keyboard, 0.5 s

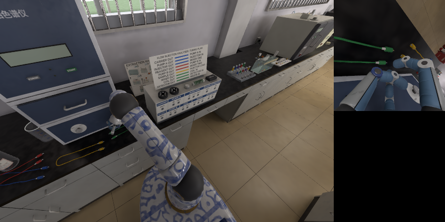R -372 694 454, -42 86 -30, -71 -51 -48, 26, tips 0 28 103, 15 9 133, -15 9 133. Base. Head -30 47. Camera 748, 0 73 68, 100 0 0

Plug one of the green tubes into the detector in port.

> d15 f39 s6 e3 thumb 0 0 -2
